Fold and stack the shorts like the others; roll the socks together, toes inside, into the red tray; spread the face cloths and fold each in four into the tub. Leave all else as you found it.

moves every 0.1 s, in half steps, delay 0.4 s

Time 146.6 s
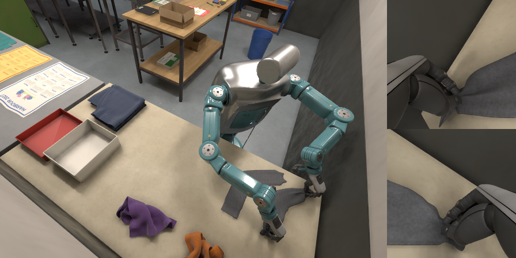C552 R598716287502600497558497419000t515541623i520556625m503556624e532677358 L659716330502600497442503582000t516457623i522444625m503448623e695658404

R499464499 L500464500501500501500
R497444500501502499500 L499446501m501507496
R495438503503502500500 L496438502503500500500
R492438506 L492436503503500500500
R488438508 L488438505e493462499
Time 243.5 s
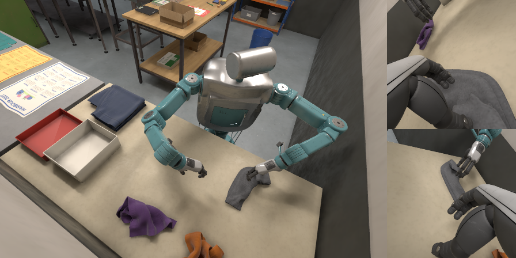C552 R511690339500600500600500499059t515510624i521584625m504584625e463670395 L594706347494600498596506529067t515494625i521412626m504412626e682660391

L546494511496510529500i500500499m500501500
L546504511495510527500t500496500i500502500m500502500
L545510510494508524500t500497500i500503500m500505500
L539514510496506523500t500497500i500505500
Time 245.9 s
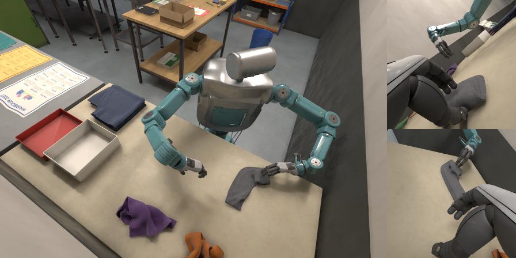C552 R511690339500600500600500499059t515510624i521584625m504584625e463670395 L610712352439579492578561510038t516479624i521426625m504425625e695675414

Lt499501500i500501500m500501500
Lt500497500i500502500
L496504499t500491498i500506499m500503499
L496504499499500501500t501485497i500509498m500505499
L497504500t501484496i500510498m500506499e497512503
Lt501488497i500508498m500505499e498514506
L497502500t501489497i500508499m500506499
Li500506499m500505499
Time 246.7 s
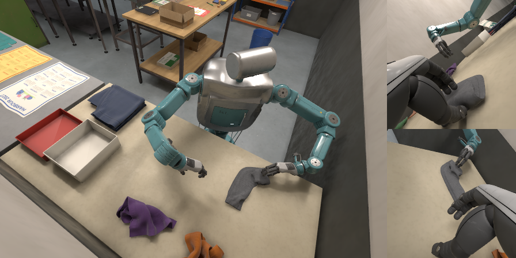C552 R511690339500600500600500499059t515510624i521584625m504584625e463670395 L610712352439579493578561510031t515474624i521430625m504427625e695675414

L499504499t500494498i500505499m500505499
Lt500494499i500506499m500504500
L500504500t500493498
Li499507498m500503500
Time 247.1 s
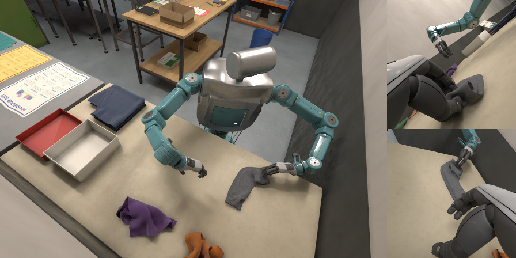C552 R511690339500600500600500499059t515510624i521584625m504584625e463670395 L609713352439578492578562510007t517459620i521440623m504434624e694677414

L497504500t500492497i499508497m500504499
hold
L500504500t500491497
L500504500
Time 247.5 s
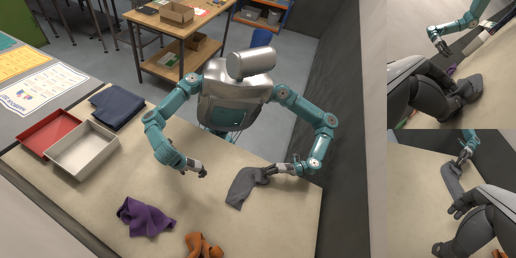C552 R511690339500600500600500499059t515510624i521584625m504584625e463670395 L609714352439578492578562510004t517458621i521440624m504438624e694678414

Li500509498m500503500e499508501
L499504499
Lt500491497i500510497
Lt500490497i500510497m500504499
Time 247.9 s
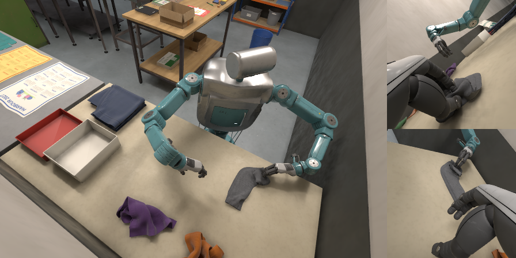C552 R511690339500600500600500499059t515510624i521584625m504584625e463670395 L609714352439578492578562510003t517458621i520440624m504440623e694678414

L499502501t500489496
Li499511496
Lt500489496m500504498
hold
hold
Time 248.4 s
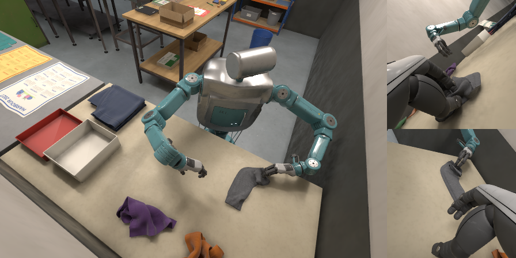C552 R511690339500600500600500499059t515510624i521584625m504584625e463670395 L609715352438578492578562510002t517458622i521441625m504441624e694679414

hold
Lt501488496m500504499
L499500499500500497500
L499498499500500494500i500512496
L499494499501498490500m501505498
L496488499503498484500t500488495i500513496
L493484499504498480500
L492482501504498474500t500487495m500505498
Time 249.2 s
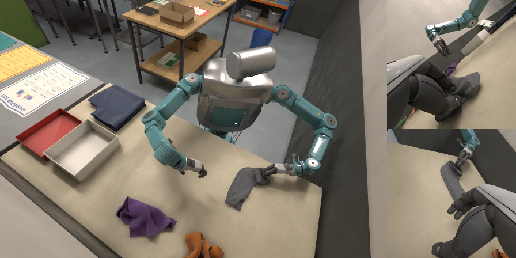C552 R511690339500600500600500499059t515510624i521584625m504584625e463670395 L609715352440580492579560510002t517457622i520440625m504441625e694679414

L492482501504498471500i499513495
L490480499504498471500m500505498
L489482498505496473500t500486494m500505498
L487484497505496473500
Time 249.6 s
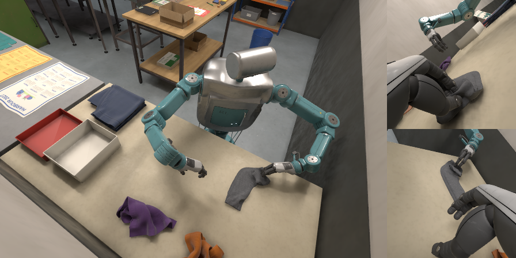C552 R511690339500600500600500499059t515510624i521584625m504584625e463670395 L608713352450586493585550512002t517458623i521441625m505442625e694676412

L487488497505496473500
L486488498505496473500
L484488497505496473500
L483490495505496473500
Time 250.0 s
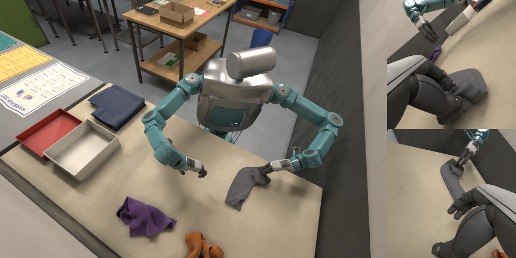C552 R511690339500600500600500499059t515510624i521584625m504584625e463670395 L606709352469595495594531516001t517459623i521441625m504443624e693671408

L484490494505496473500
L481490494505496473500
L481492494505496473500
L483494495504496474500
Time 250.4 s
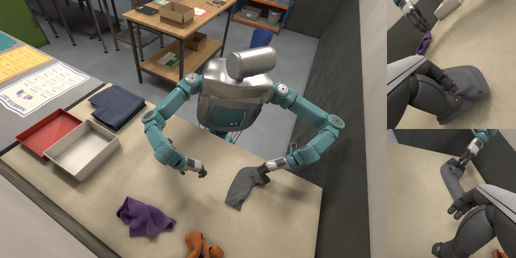C552 R511690339500600500600500499059t515510624i521584625m504584625e463670395 L604707351489599498598511519001t517459623i521442625m504443624e688668400

L487494497503498481500e470480471
L491496498502498489500
L496498499501500493500
hold
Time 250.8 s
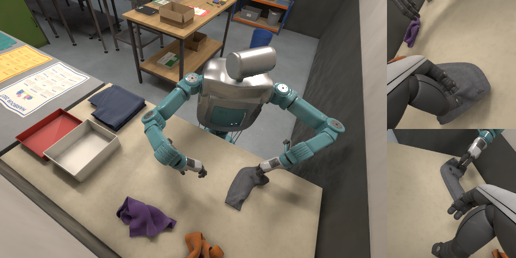C552 R511690339500600500600500499059t515510624i521584625m504584625e463670395 L601705350511599503597488522001t517459623i521442625m504443624e679664389

L499500499500500500500
hold
hold
hold
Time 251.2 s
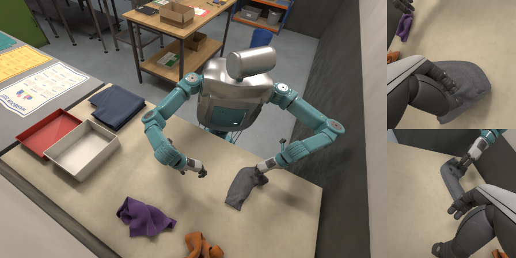C552 R511690339500600500600500499059t515510624i521584625m504584625e463670395 L600704349518598504596482523001t517459623i521442625m504443624e676662387

L500498500501500499500
L497496500502498494500
L494492498503496487500
L491488498505496483500
L486488495504494480500
L481492494507494477500
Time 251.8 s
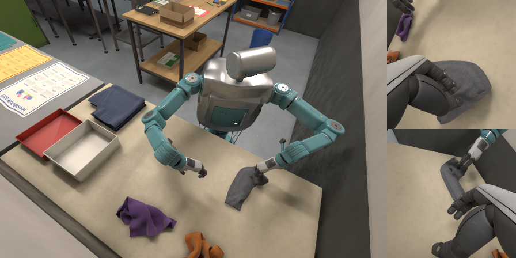C552 R511690339500600500600500499059t515510624i521584625m504584625e463670395 L600704349518598504596481523001t517459623i521442625m504443624e676661386

L478496494507494474500
L478500494507494474500
L478504494508494475500
L475504492508494475500
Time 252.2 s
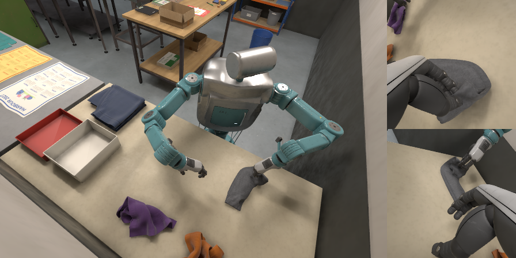C552 R511690339500600500600500499059t515510624i521584625m504584625e463670395 L598702349530595509591468526001t517459623i521442625m504443624e670658382

L473506492508494475500
L473506492507496477500
L475510492507496477500
L477512493508494475500
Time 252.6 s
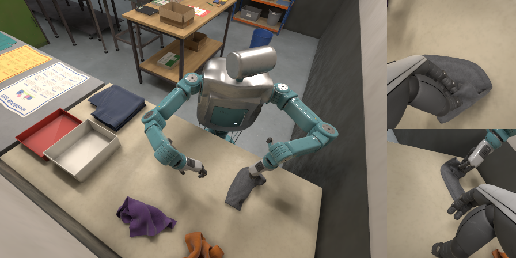C552 R511690339500600500600500499059t515510624i521584625m504584625e463670395 L594702348547587516583450527001t517459623i521442625m504443624e658655375

L478516494508494475500
L480520493508496475500
L483522493509496478500
L486520495507496483500
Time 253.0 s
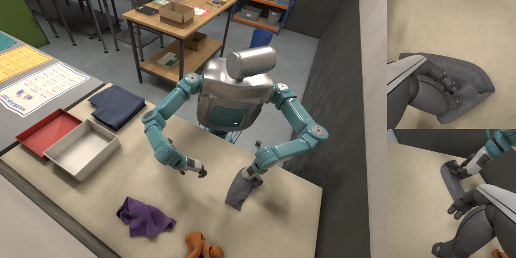C552 R511690339500600500600500499059t515510624i521584625m504584625e463670395 L589703346561576523571435526001t516459623i521443625m504443624e643653371

L491514498505498488500
L496508499501500493500
L499504499500500497500
hold
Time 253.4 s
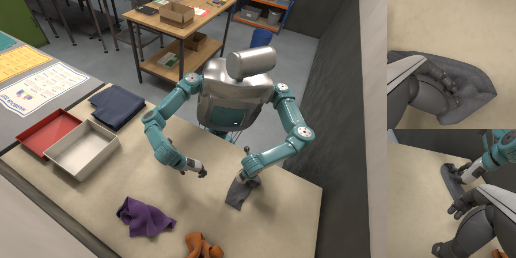C552 R511690339500600500600500499059t515510624i521584625m504584625e463670395 L585707345572563531558422524001t516459623i521443625m504443624e629655369

hold
hold
hold
L499500499500500503500
